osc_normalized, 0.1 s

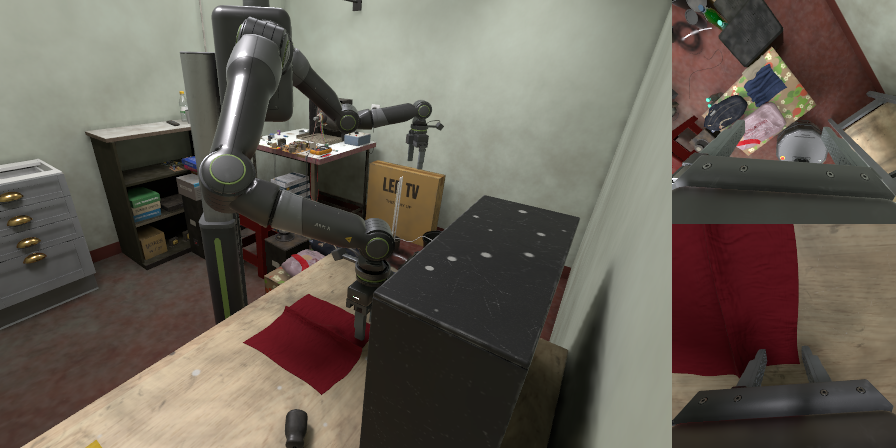R 285 -553 13, -1 -2 -100, 68 74 -2, 50. L 640 235 145, 0 0 -100, 0 -100 0, 110. Camera 132 -1117 534, 12 89 -44, 99 -12 3

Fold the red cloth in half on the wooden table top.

[-0.007, -0.006, 0.005, -0.004, 0.002, 0.003, 0.82, 0.000, 0.000, 0.000, 0.000, 0.000, 0.000, -1.00]
